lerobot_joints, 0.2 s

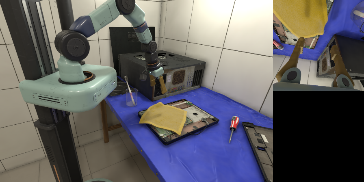R joints -54 48 100 0 12 8, 288 320 919, 20 28 -94, -74 67 4, 80. Torso joints 800. Camera 386 -390 1235, -26 86 -44, 95 30 1
{"j1.pos": -54.5, "j2.pos": 48.0, "j3.pos": 99.7, "j4.pos": -0.2, "j5.pos": 11.9, "j6.pos": 7.6, "grip.pos": 80, "t1.pos": 799.6}

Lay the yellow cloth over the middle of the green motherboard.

{"j1.pos": -54.5, "j2.pos": 45.8, "j3.pos": 100.3, "j4.pos": -0.2, "j5.pos": 13.8, "j6.pos": 7.6, "grip.pos": 80, "t1.pos": 799.6}
